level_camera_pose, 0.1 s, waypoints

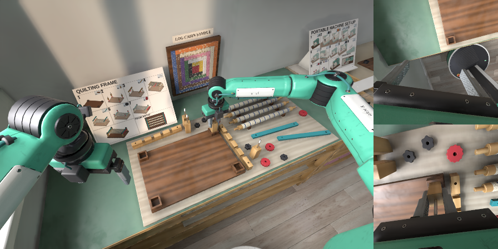R 99 622 554, 0 100 0, 93 0 38, 27. L -227 395 185, 0 100 0, 100 0 -6, 110. Base. Camera 709, -4 75 67, 100 5 0
R525656389500600500593500538027 L443599296500600500600500494110 B500500500

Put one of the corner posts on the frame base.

R525657388500600500592500538001 L443599296499600500600501495110
